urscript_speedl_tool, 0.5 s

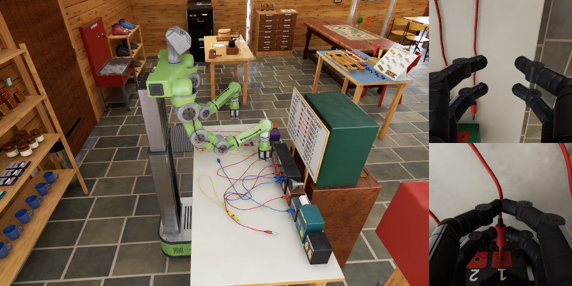R 293 1073 1338, 2 100 0, -3 0 100, 0, tips 18 -3 145, 18 6 146, -18 11 145, -18 -11 146. L 127 1015 1783, 0 100 0, -5 0 100, 30, tips 18 23 147, 18 -23 147, -18 -23 147, -18 23 147. Base. Camera 1918, -1 57 82, 100 3 0

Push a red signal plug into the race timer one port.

speedl(in_tool([-0.014, 0.000, 0.000, 0.00, -0.01, 0.00]), a=5) # right
rq_move(255) # right
set_thumb([0.000, 0.000, 0.000]) # right
set_index([0.000, 0.000, 0.000]) # right
set_middle([0.000, 0.000, 0.000]) # right
set_ring([0.000, 0.000, 0.000]) # right
speedl(in_tool([0.000, 0.000, 0.000, 0.00, 0.00, 0.00]), a=5) # left
rq_move(194) # left
set_thumb([0.000, 0.000, 0.000]) # left
set_index([0.000, 0.000, 0.000]) # left
set_middle([0.000, 0.000, 0.000]) # left
set_ring([0.000, 0.000, 0.000]) # left
set_base([0.000, 0.000, 0.000])
